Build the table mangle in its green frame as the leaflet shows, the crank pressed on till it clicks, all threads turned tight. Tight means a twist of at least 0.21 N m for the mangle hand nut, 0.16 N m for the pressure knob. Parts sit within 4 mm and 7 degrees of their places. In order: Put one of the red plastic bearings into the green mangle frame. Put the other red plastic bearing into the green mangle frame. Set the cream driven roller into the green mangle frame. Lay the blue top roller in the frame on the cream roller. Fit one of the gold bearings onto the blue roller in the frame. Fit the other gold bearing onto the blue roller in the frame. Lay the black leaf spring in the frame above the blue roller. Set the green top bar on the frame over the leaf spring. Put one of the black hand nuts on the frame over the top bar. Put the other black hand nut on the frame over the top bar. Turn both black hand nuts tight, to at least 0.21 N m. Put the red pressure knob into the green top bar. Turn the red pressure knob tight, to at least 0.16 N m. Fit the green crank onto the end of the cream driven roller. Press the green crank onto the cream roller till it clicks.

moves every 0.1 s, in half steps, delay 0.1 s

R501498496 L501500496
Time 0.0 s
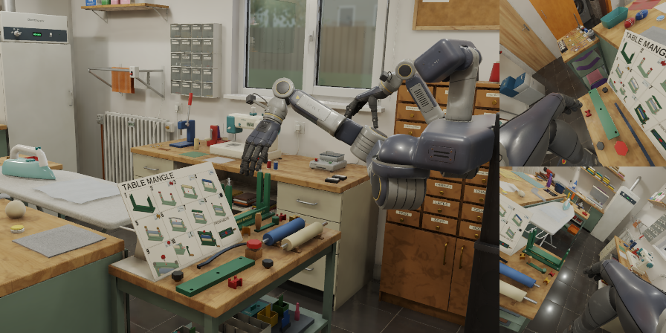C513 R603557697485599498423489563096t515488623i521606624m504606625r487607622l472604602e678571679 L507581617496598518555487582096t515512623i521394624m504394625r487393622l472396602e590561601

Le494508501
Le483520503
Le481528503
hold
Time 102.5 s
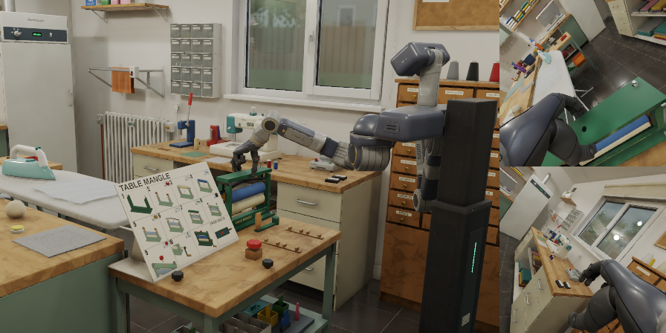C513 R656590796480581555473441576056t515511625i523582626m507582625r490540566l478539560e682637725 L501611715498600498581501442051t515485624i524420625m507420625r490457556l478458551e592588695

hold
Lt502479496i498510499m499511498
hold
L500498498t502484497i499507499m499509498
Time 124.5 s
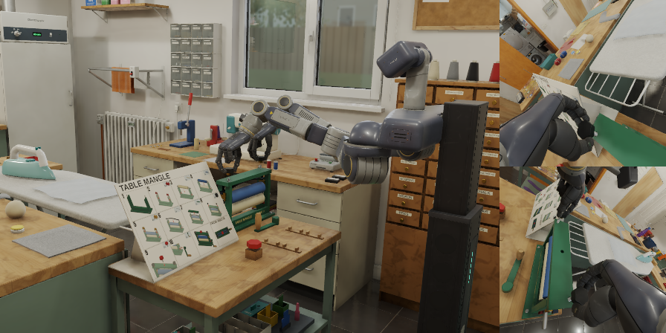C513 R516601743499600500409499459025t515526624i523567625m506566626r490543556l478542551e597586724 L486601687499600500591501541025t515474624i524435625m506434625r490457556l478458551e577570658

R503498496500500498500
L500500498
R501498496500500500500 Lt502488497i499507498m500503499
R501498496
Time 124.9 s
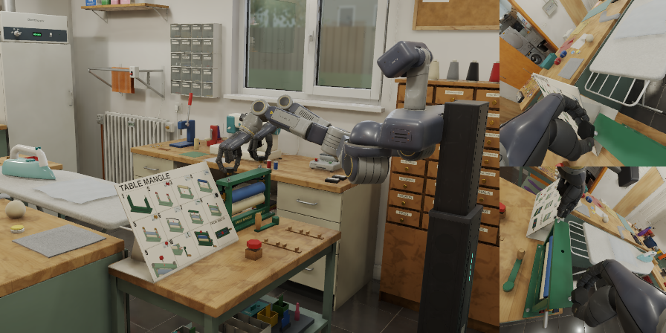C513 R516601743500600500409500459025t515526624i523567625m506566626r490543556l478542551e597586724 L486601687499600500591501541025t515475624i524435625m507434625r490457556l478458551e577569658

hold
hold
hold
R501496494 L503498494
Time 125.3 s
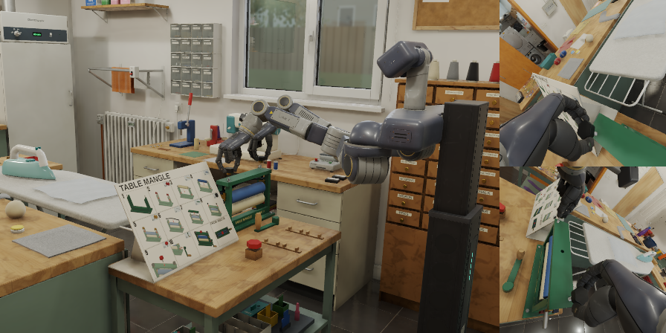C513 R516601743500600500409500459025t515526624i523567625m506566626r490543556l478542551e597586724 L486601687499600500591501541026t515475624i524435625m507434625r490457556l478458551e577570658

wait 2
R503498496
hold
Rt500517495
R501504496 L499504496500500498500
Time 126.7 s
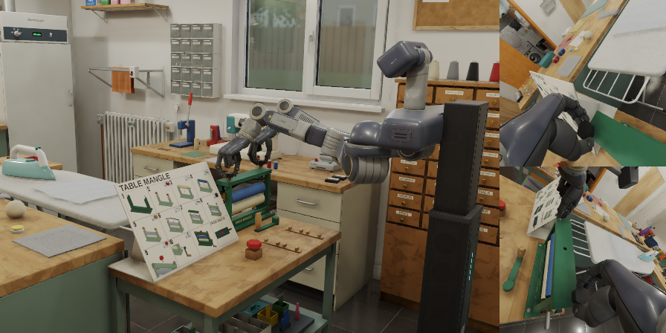C513 R516605743500600500409500459025t514526624i523567625m506567626r490543556l478542551e598589724 L486605687501600499591499541026t515475624i524435625m507434625r490457556l478458551e577571658

R503498496
hold
Rt502519494i499490497m500491496 L501500496t503486497i498508498m499504499
R500504498t503527491i499486496m500487495 L500506498t503481495i498511497m499507498
R501510496500504500500m499487494 L500510498502504500500t503480495
R501508496500536500500t504528490i498485495m499486494 L500508498502536500500t503479494i498513496m500508497
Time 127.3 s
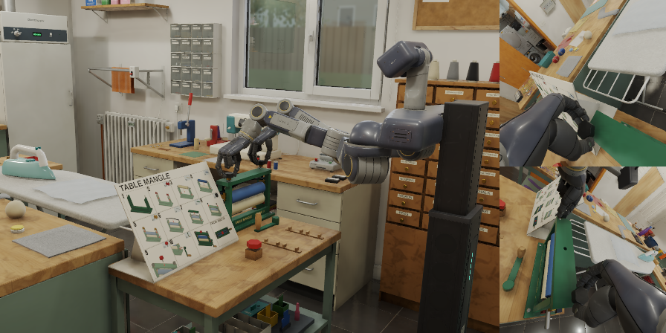C513 R516605743500600500409500459025t514527624i524566625m507566626r490543556l478542551e598589724 L486606687501600499591500541026t516475624i523434625m506434625r490457556l478458551e577571658

R503502496500574498500 L501502496500574500500t503478493m500508497e544488501
R503502496500590498500 L503502496500592500500t503475492i498514496m500509497
R501502496500592500500 L501502496500592500500t502472491i498515495m500510497
R501502496500590500500 L501502496502590500500t501471490i498516494m500511496e493446495
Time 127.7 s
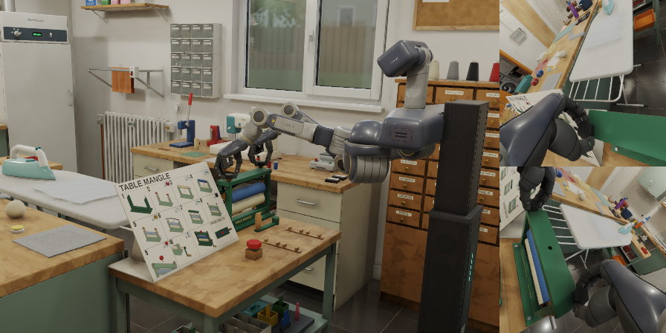C513 R516606743500600500400500503024t513527624i524566625m506566625r490543556l478542551e602598723 L486607687501600500600499497025t517474624i523434625m506435625r490457556l478458551e584568658

R501500496500588498500 L501502496502588500500i498517494e475456494
R501500496500588498500 L501502496500588500500t501472490e454490497
R500502498500596498500 L501502496500596500500
R500500498500604498500e452468468 L501502496500606500500
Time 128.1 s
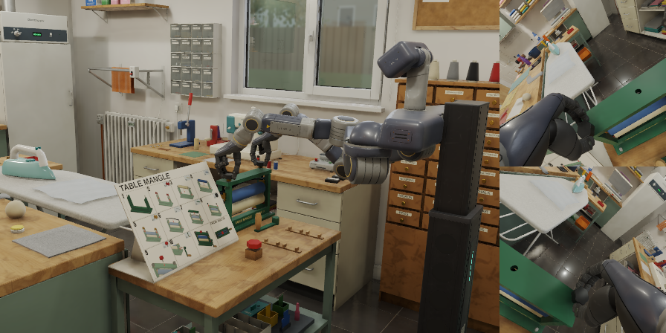C513 R516607743500600499423500564024t513527624i524566625m506566625r490543556l478542551e599601720 L486607687501600500577499437024t517474624i523435625m507434625r490457556l478458551e580561658

R501500496502610498500 L501502496502610498500
R500500498502610498500 L501502496502612498500
R503500496502582500500 L501500494502584498500
R503500496500538500500t505528490 L501500494500540498500
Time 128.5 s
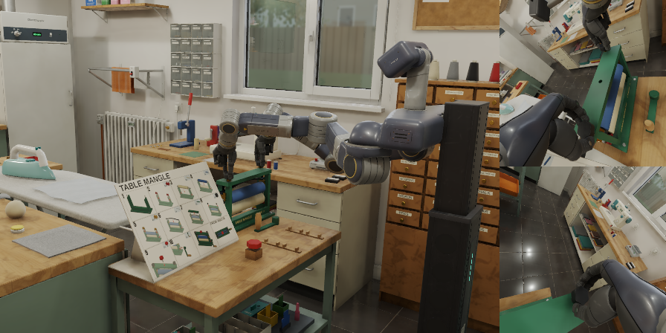C513 R516607743500600500492500600024t514527624i524566625m506566625r490543556l478542551e587592711 L486607687500600500508500400024t517474624i523435625m507434625r490457556l478458551e560557653

hold
Lt500472491
Rt504527491m499487496 Lt500474491i498516495m499511496
R500500498500498500500t502513497i499493498m500494498 L501500496500498500500t500487497i499508498m500506498
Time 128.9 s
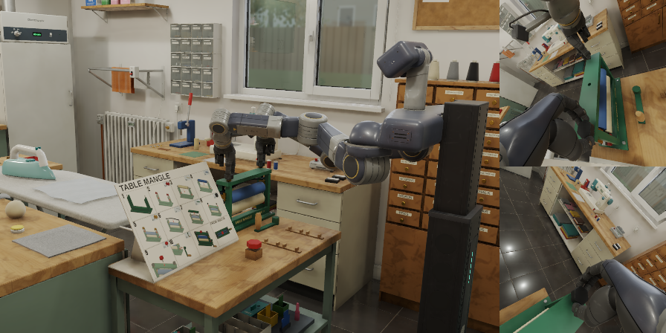C513 R516607743500600500509500600024t515527624i524566625m506566625r490543556l478542551e584589708 L486607687501600500491500400024t516474624i523434625m507434625r490457556l478458551e555557651

R500498498500496500500t499500500i500501500m500501500 L501500496500496500500t501500500i500499500m500501500
R500498498500490500500t500498500i500502500m500502500 L501500496500490500500t501502500i500498500m500499500
R501498496500484500500t500498500i500503500m500503500 L501500496500484500500t501503500i500497500m500498500
R502498498500458500500t500497500i500503500m500503500 L500500498498458500500t501504500i500497500m500497500e541496512
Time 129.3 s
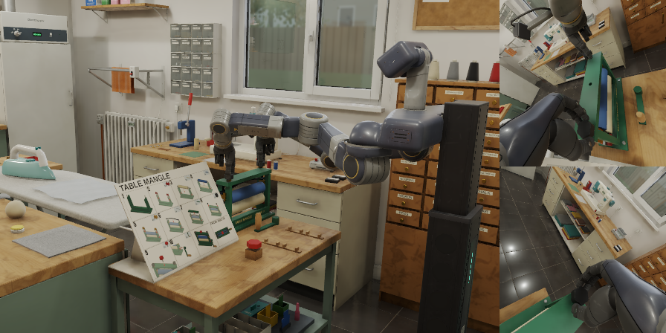C513 R516606743500600500505500600028t515525624i524568625m506567625r490543556l478542551e585590709 L486607687501600500494500400028t516475624i524432625m507432626r490457556l478458551e556557652

R502500498500422502500t500494500i500506500m500506500r500499502l500499502e548542544 L502498498498422500500t500506500i500494500m500494499r500502502l500501502
R504498499500402502500t500495500i500504500m500506500r500497504 L504496499500402502500t499504500i500494500r500501504l500501503
R506498499500396500500t500497500m500503500r500498506l501498506 L506496499500396502500i500497500r500502507l501503504
R502498498500398500500r500499504l500499503 L504498501498398502500t499500500m500499500l501501505e579536514
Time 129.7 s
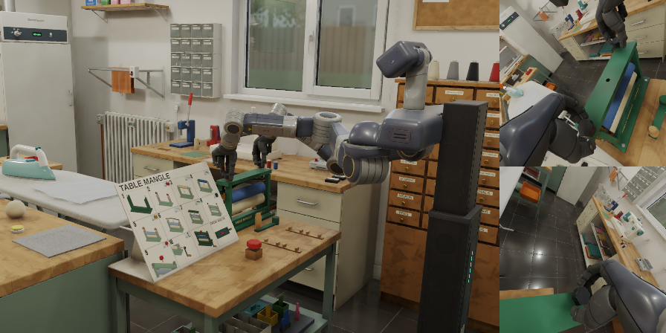C513 R516607743500600500457500590039t515520624i524573625m506573626r490541558l478541552e594598716 L485607687501600500543499410039t516480624i524426625m507427625r490458558l478459552e570558656

R498498498500404502500l501497504 L500500500498404500500i500501500r500500504
R498498498498408502500t500501500i499500500r500500502l501499503 L498498500500408502500r500500502l500500503
R500500500498408500500 L500498500500410502500r500500502
R502498500500408500500r500500502 L502500500500408500500l500500502e494544501
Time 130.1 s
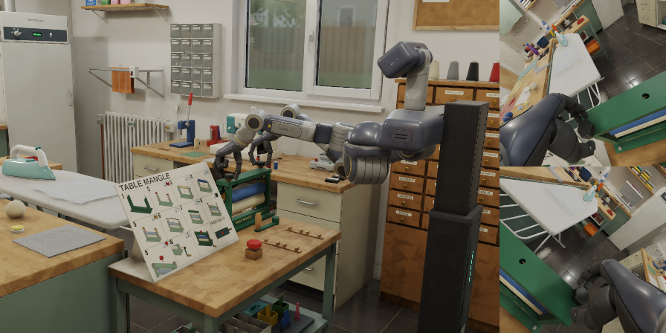C513 R516607743501600500408501538040t515519624i524574625m506574626r490540562l479538557e601601722 L486607687501600499592499462040t515481624i524426625m507426625r490459564l479461557e583567658

R502498498500406502500r500500502l500500501 L500500498500404500500r500500502
R501498496500406502500r500500502l500500501 L499500496500404500500r500501501
R499498494500436502500 L499500494500436502500r500501501
hold
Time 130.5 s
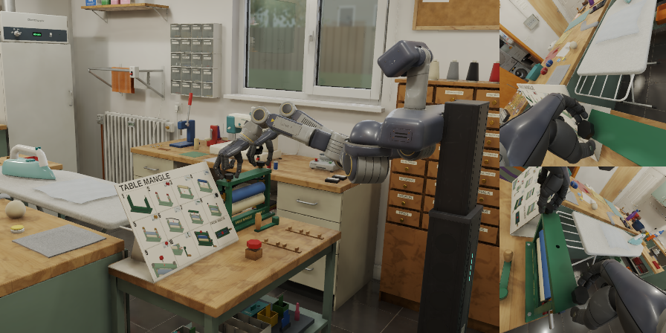C513 R516607743501600499405500470039t515520624i523574625m506574626r490540565l479539559e599592724 L486607687501600499595499530040t515481624i524426625m507426625r490459566l478461559e578575658

L503498496502496500500
hold
L502498498
hold
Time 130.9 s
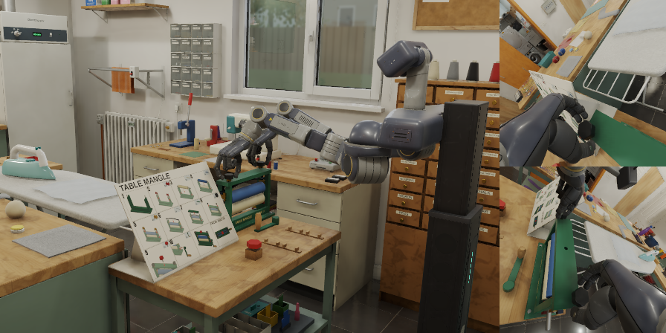C513 R516606743500600499409500460039t515520624i523574625m506574626r490540566l479539559e598590724 L486607687500600500591500541040t515481624i524426625m507426625r490460566l478461559e577575658

R500500498
R500500498 L498500498
R500500498 L500500498500500498500
L500500498
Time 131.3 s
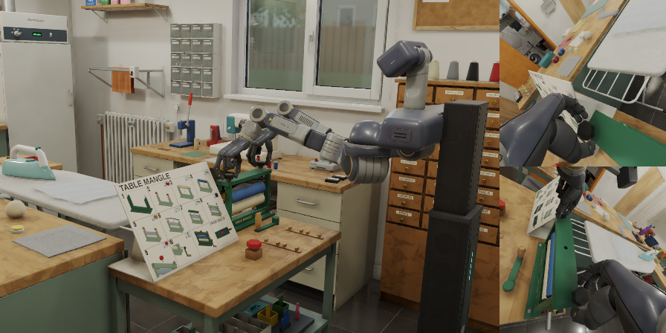C513 R516607743500600499408500460039t515520624i523574625m506574626r490540566l479539559e598590724 L485607687500600500591500540040t515481624i524426625m507426625r490460566l478461559e576575658

hold
hold
R502498498t500503500i500497500m500496500 Lt500497500i500504500m500503500
Rt500510500i500489500m500489500 Lt500489500i500511500m500511500
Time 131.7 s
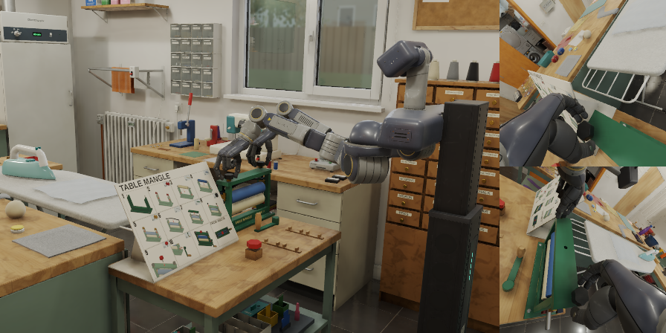C513 R516607743500600500408500460039t515520624i523574625m506574625r490540566l479539559e598590724 L485607687501600500591499541040t515480624i524426625m507426625r490460566l478461559e576575658

Rt501507499i500497500m500497499 Lt500494499i500503499m500503499
R501498496t500501500i500499500m500498500 Lt501485496i499507498m499506498r500500497l501500498
Rt501506499i500496499m500496499 Lt502476492i499508497m499508496
Rt501516496i499490498m500490497r500500498l500501498 Lt502474491i499511497m499510496r500500497l501500497
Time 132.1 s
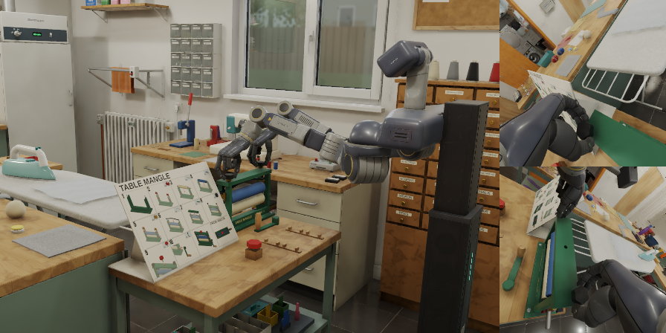C513 R516607743500600499408500460029t515525624i524569625m506569625r490540566l479539559e598590724 L486607687501600500591499540026t516474624i523433624m506432624r490460565l479461558e576575658

Rt503527491i498486496m500486495r500500497l501500497 Lt502474491i499512497m500511496r500500497
Rt503528490i498486496m500486494 Lr500500497l501500498
R501498496502504500500i498486496r500500497l501500497 L499498494500504500500r500500497l501500498
R501498496502536500500r500500497 L499498496502538500500r500500497l500500498e526492502
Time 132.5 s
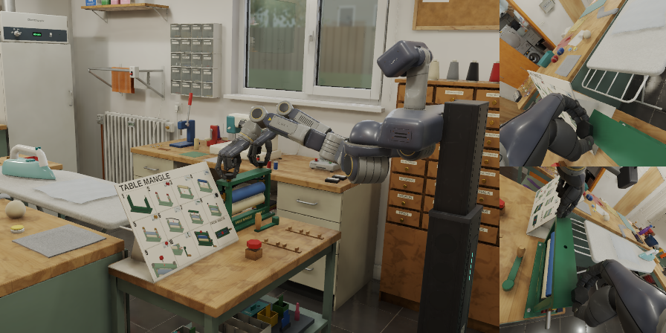C513 R516607744500600500408500460024t514527624i523567625m507566625r490540563l479539557e598590724 L486607688501600500592499540024t516473624i524434625m506433624r490460561l479460555e576575658

R501498496500576500500m499487495l500500498 L499498496502578500500l500500498
R501498494500594500500r500500497l500500498 L499498494500594500500r500499497l500500498
R501498494500594500500 L499498494500594502500e514464500
R499498496500594500500r500501497l500501498 L497498493502592502500
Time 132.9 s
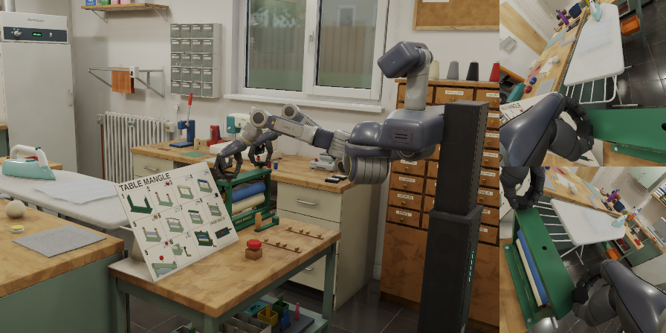C513 R516607743500600500401500513024t514528624i524567625m506566625r491540559l479539554e602599723 L486607687502600499599498486024t516473624i524434625m506433624r490460558l479460553e583572659

R499498496500594500500 L497498495502592500500t501474491r500499499l500499499e468464497
R499498496500594498500 L497498495502594500500
R497498495500598498500t505527490r499501499l500501499e459474477 L497498495502600500500
R496498497502606498500 L497498495502608500500t500474491m500510497r499499499l500499499
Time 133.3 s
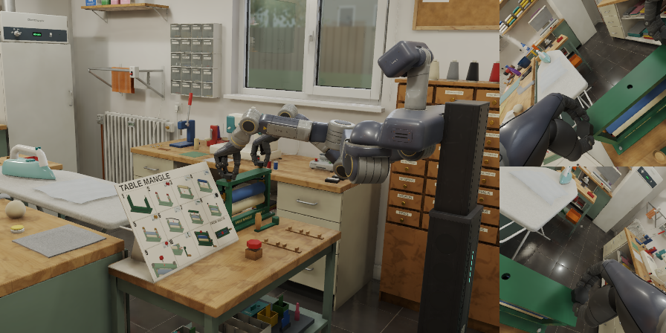C513 R516607743500600499433501574024t514527624i524567625m506566625r491541557l479540552e599601719 L486607687501600499567499426024t517473624i524434625m506434624r490459557l478459552e578564658

R498498498502612498500 L496498497502612500500
R498496498500608498500t506528490r500501499l500501499 L496498497502606500500
R498496498500570498500 L496498497502570498500r500498499e419496471
R498496498502526500500 L496498497500528498500
